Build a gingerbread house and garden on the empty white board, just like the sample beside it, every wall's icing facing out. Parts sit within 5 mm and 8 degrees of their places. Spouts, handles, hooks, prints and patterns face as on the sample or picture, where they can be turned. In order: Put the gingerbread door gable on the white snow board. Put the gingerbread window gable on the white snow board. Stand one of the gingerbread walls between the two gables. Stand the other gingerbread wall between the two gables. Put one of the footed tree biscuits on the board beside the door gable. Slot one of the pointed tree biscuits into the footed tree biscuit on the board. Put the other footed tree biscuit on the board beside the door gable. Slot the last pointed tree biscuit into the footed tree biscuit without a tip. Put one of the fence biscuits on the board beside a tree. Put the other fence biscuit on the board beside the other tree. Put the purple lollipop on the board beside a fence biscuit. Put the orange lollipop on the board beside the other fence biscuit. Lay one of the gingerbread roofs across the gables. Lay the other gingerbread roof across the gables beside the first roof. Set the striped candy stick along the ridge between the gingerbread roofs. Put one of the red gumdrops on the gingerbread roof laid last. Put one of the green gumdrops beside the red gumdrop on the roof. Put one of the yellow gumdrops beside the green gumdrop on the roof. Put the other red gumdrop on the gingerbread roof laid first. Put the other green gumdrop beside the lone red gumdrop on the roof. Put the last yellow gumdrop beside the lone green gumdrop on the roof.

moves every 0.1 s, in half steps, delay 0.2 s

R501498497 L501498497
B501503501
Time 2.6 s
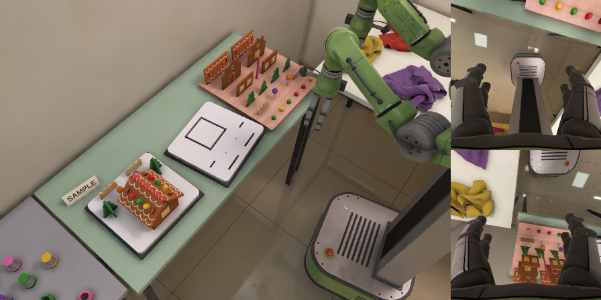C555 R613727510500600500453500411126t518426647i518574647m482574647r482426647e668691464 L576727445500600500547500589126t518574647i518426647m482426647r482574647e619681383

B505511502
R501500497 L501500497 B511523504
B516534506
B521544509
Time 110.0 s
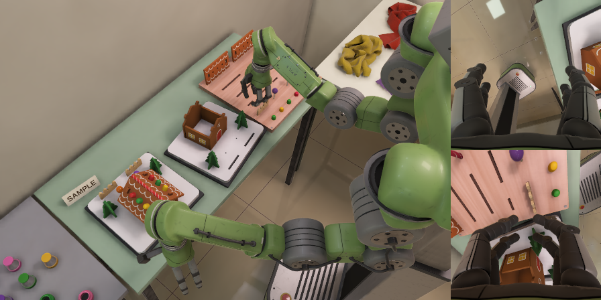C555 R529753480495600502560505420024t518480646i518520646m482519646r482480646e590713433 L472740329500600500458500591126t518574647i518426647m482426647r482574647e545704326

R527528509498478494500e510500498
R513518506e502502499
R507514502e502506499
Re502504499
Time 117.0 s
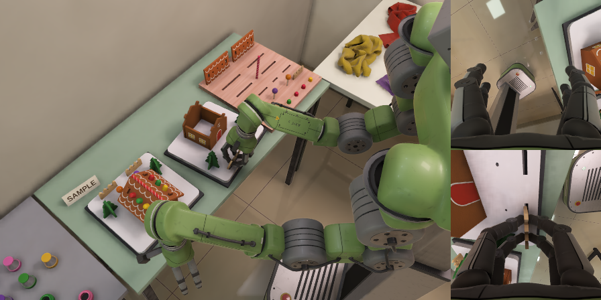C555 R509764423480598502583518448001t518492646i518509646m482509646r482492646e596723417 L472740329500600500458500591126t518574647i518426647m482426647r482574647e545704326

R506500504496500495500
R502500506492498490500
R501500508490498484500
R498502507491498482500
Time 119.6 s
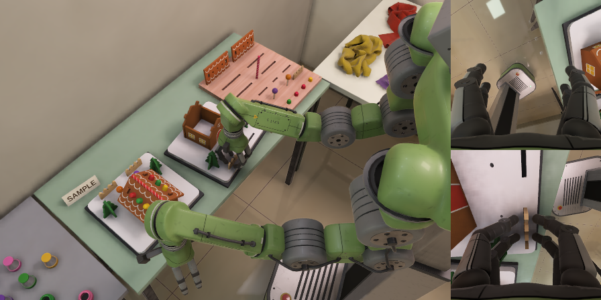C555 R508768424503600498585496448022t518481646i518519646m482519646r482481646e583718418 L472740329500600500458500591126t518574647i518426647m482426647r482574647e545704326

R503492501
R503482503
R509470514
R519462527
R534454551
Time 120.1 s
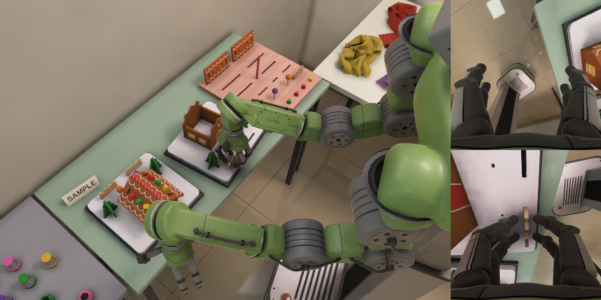C555 R508766424503600498585497448024t518480646i518520646m482520646r482480647e583717419 L472740329500600500458500591126t518574647i518426647m482426647r482574647e545704326

R548450572500502500500
R558450594500504500500
R561454608502504499500
R561464618502506499500
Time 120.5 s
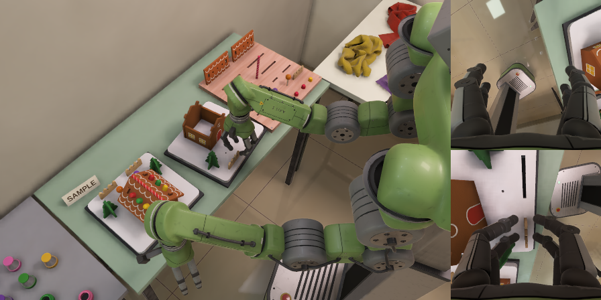C555 R514758434502600497585497448024t518480646i518520646m482520646r482480647e587713421 L472740329500600500458500591126t518574647i518426647m482426647r482574647e545704326

R558474622502508499500
R558486623502508499500
R561494620503506501500
R571504619503506501500
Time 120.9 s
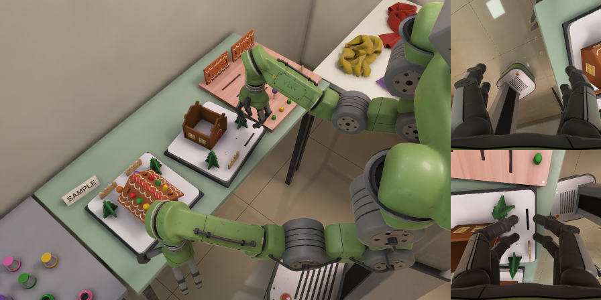C555 R526750457501600497583498444024t518480646i518520646m482520646r482480647e592708425 L472740329500600500458500591126t518574647i518426647m482426647r482574647e545704326

R579510616
R582514613504504499500
R584516612504504499500
R583516610502504499500
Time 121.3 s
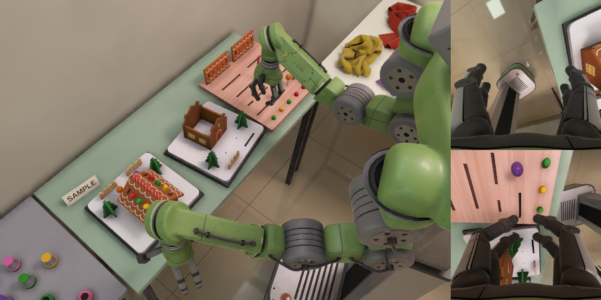C555 R539750481500600498581499441024t518480646i518520646m482520646r482480647e595707432 L472740329500600500458500591126t518574647i518426647m482426647r482574647e545704326

R584516612502504499500
R584514612503504501500
R583516610504504500500
R577516599
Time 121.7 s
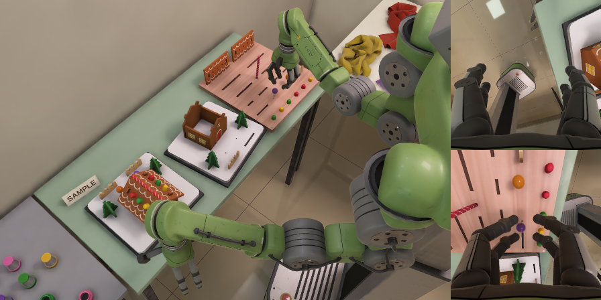C555 R556754503500600498579499439024t518480646i518520646m482520646r482480647e596707441 L472740329500600500458500591126t518574647i518426647m482426647r482574647e545704326

R565520583502502499500
R547520559502502499500e506496540
R529520538e505498524
R515516518e502502510
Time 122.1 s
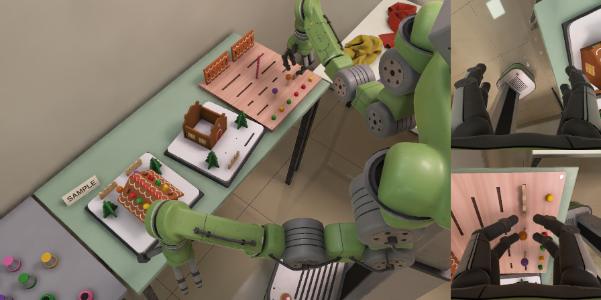C555 R571757524500600499578499437024t518480646i518520646m482520646r482480647e598706453 L472740330500600500458500591126t518574647i518426647m482426647r482574647e545704326

R504510505
R501506497
hold
hold
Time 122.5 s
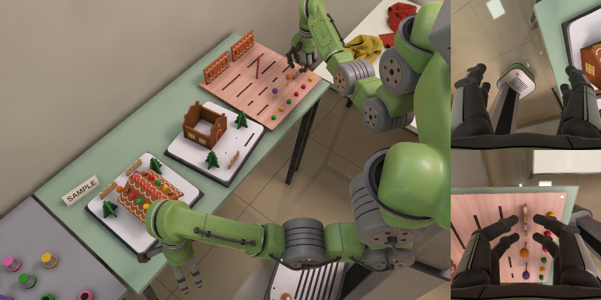C555 R575761529500600499577499437024t518480646i518520646m482520646r482480647e599706456 L472740330500600500458500591126t518574647i518426647m482426647r482574647e545704326

hold
R502518499500502500500t500504500i500496500m500496500r500505500
R501538497503504501500
R501542497i500496500m500496500r500505500
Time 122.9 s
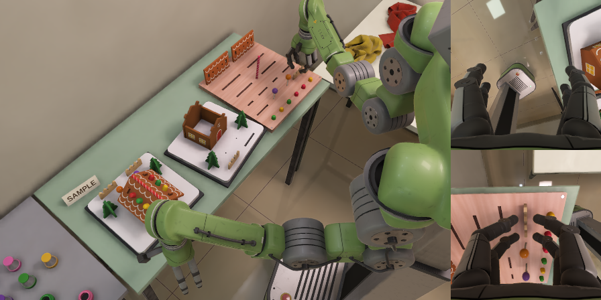C555 R575761529500600500577500436024t518480646i518520646m482520646r482480647e599706456 L472740330500600500458500591126t518574647i518426647m482426647r482574647e545704326

R501532497t500504500i500495500m500496500r500505500
R502516499t500504500m500496500r500505500
R501504497500500500500i500496500m500496500r500505500
Rt500504500i500495500m500496500r500505500
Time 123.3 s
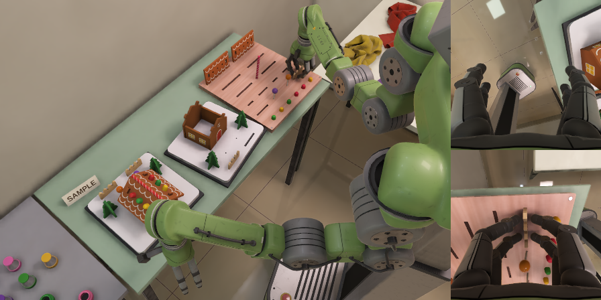C555 R575769529500600500576500435014t518486646i518515646m482515646r482486647e599710455 L472740330500600500458500591126t518574647i518426647m482426647r482574647e545704326

Rt500504500m500496500r500505499
Ri500495500m500496500r500506499
Rt500504500i500495500m500495500r500501500
Rt500502499i500495498m500496498r500505498
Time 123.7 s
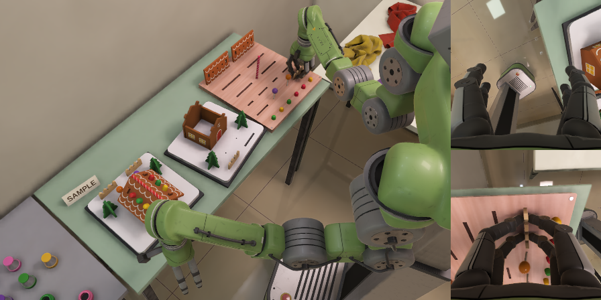C555 R575769529500600500576500435005t518490646i518511647m482511647r482491647e599710455 L472740330500600500458500591126t518574647i518426647m482426647r482574647e545704326

R502500499t500507496i500488494m500489494r500512494
Rt500512494i500482490m500482491r500520490
R502496499t500513494i500482491m500482491r500520490
R501490497
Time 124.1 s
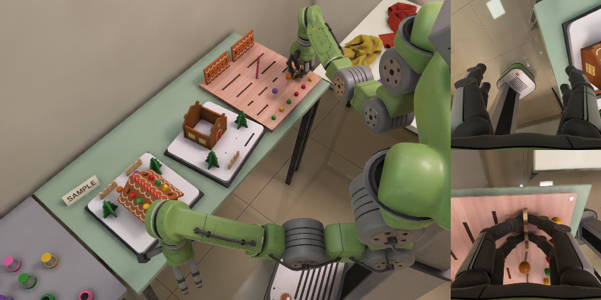C555 R575769529500600500576500435002t518491646i518509647m482510646r482491647e599710455 L472740330500600500458500591126t518574647i518426647m482426647r482574647e545704326

R501482497
R501476497
R501472497
R499466498
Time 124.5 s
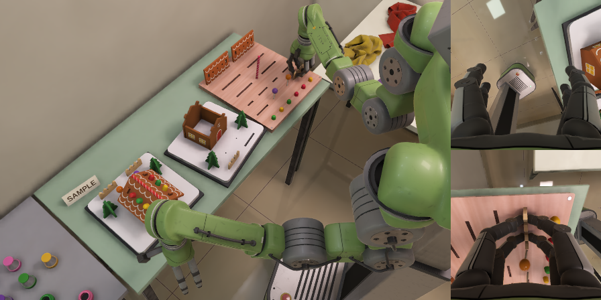C555 R575767529500600501576500435001t518492646i518508646m482509646r482492646e599710455 L472740330500600500458500591126t518574647i518426647m482426647r482574647e545704326

R492460495
R478450493
R460436485
R441424479
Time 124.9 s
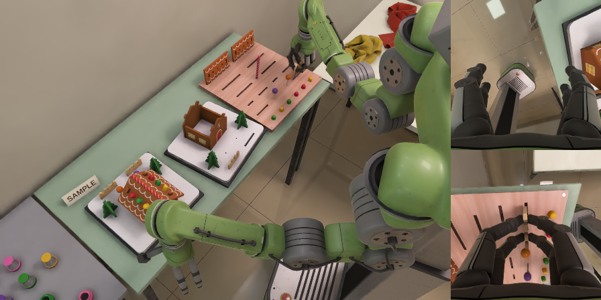C555 R574760528500600501576500435001t518492646i518508646m482509646r482493646e599707455 L472740330500600500458500591126t518574647i518426647m482426647r482574647e545704326

R426420466
R417424454
R418442434501498502500
R425462417501496504500
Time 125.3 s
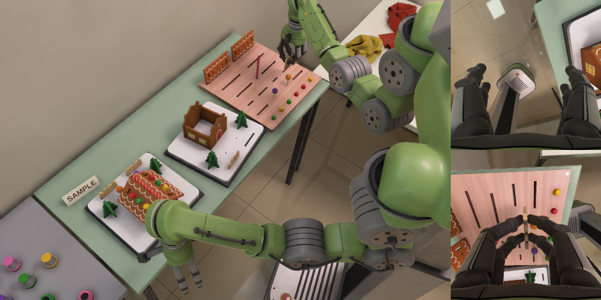C555 R561746523500600501576501435001t518492646i518508646m482509646r482493646e594701455 L472740330500600500458500591126t518574647i518426647m482426647r482574647e545704326

R431484400503496503500
R434498386503496503500
R436508379503496503500
R436510379504496505500
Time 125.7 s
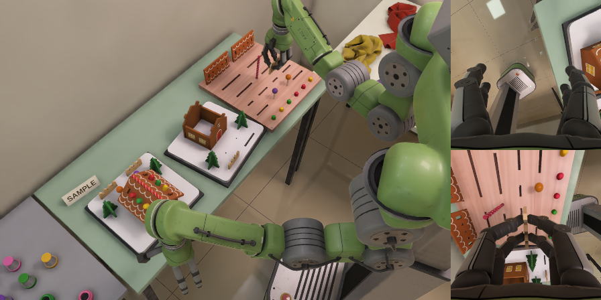C555 R545739506498600503578503437001t518492646i518508646m482509646r482493646e590699446 L472740330500600500458500591126t518574647i518426647m482426647r482574647e545704326

R434510379504496505500
R434510379502494506500
R437510380502494506500
R441516381504494505500
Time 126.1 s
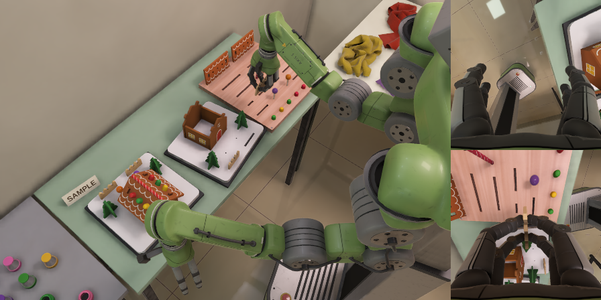C555 R532741482496600507579508439001t518492646i518508646m482509646r482493646e591704433 L472740329500600500458500591126t518574647i518426647m482426647r482574647e545704326

R460530391506494504500
R479544403508492505500
R502562425509490507500
R518570444510490509500
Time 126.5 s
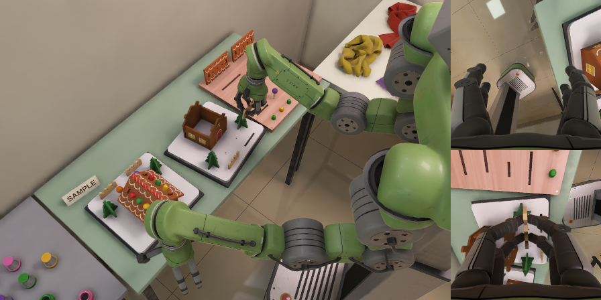C555 R521745458492599511582513444001t518492646i518508646m482509646r482493646e592710425 L472740329500600500458500591126t518574647i518426647m482426647r482574647e545704326

R523564464507492508500
R518548480504496505500
R510530492
R504516499
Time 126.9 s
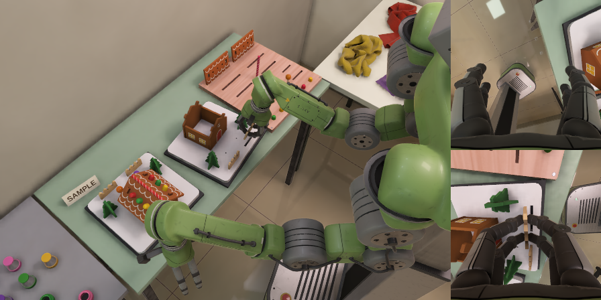C555 R523758448487598517584520450001t518492646i518508646m482509646r482493646e602720418 L472740329500600500458500591126t518574647i518426647m482426647r482574647e545704326

R502506499
hold
hold
hold
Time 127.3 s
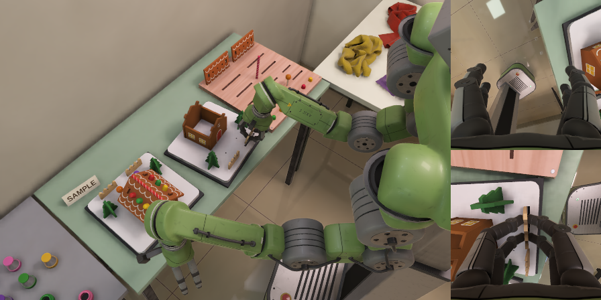C555 R524762447486598517584521450001t518492646i518508646m482509646r482493646e604722418 L472740329500600500458500591126t518574647i518426647m482426647r482574647e545704326

R501502502502502499500
R501506502
R500510500
R502508499500502500500
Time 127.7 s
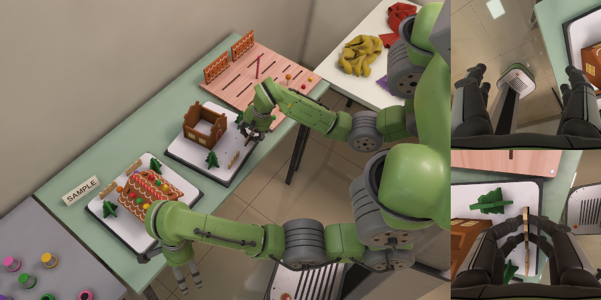C555 R524762448487597518584521449001t518492646i518508646m482509646r482493646e604722418 L472740329500600500458500591126t518574647i518426647m482426647r482574647e545704326

R504506499
R506504498
R505504496
R504502494
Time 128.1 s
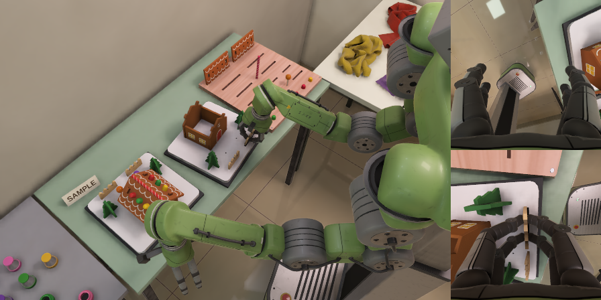C555 R524764448487597518583521448001t518492646i518508646m482509646r482493646e604723418 L472740329500600500458500591126t518574647i518426647m482426647r482574647e545704326

R502500493499500498500
R500500494496500495500
R496500495492500490500
R495500498491502486500
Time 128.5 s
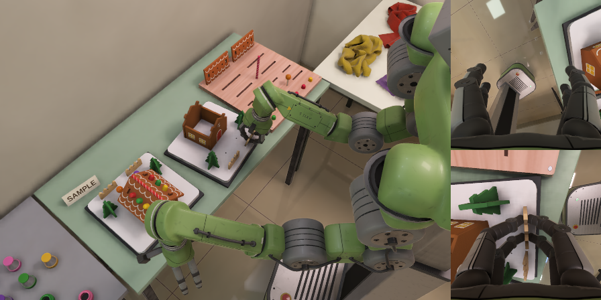C555 R524764446488598518583520448001t518492646i518508646m482509646r482492646e605723417 L472740329500600500458500591126t518574647i518426647m482426647r482574647e545704326

R492502501487502483500
R492506503486500484500
R495508504485500488500
R498512505485500493500
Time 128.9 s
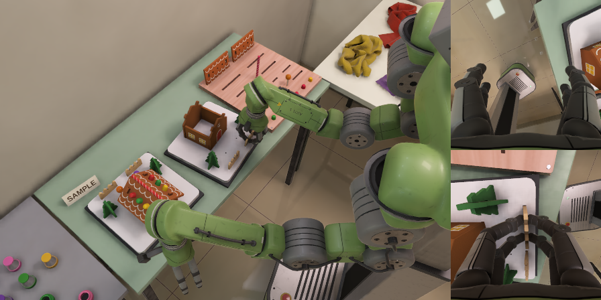C555 R524764447496599512584510447000t518492646i518508646m482509646r482493646e598720419 L472740330500600500458500591126t518574647i518426647m482426647r482574647e545704326

R502512506487500499500
R502510506492500503500
R503506501497500503500
hold
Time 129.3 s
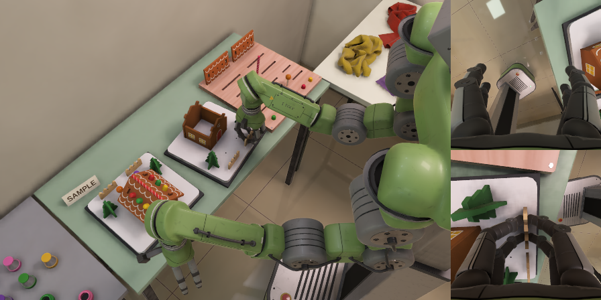C555 R523767448502600502584499446001t518492646i518508646m482509646r482493646e593719422 L472740330500600500458500591126t518574647i518426647m482426647r482574647e545704326

hold
hold
Rt500506497i500491496m500491497r500510496
Rt500501500i500499500m500499500r500501500
Rt500499500i500501500m500501500r500499500
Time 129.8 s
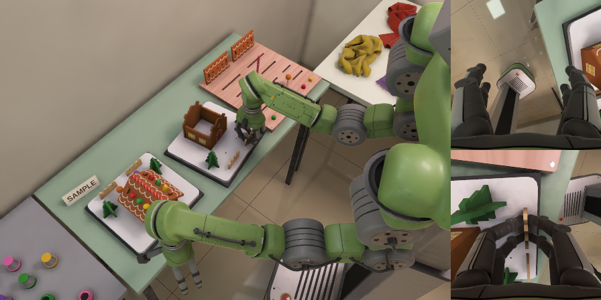C555 R523768448501600501584500446001t518492646i518508646m482509646r482493646e594719422 L472740329500600500458500591126t518574647i518426647m482426647r482574647e545704326

Rt500498500i500501500m500501500r500498500
Rt500498499i500502499m500502499r500498499
Rt500497499i500502499m500502499r500498499
Rt500491500i500509500m500509500r500490500
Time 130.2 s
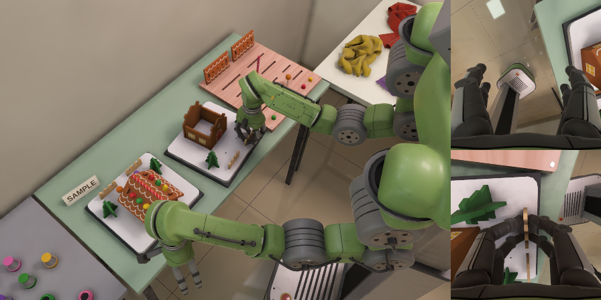C555 R523768448501600501584500446005t518489646i518510647m482511646r482490647e594719422 L472740329500600500458500591126t518574647i518426647m482426647r482574647e545704326

Rt500486501i500514501m500514501r500485501
Rt500487501i500514501m500513501r500486501
hold
hold
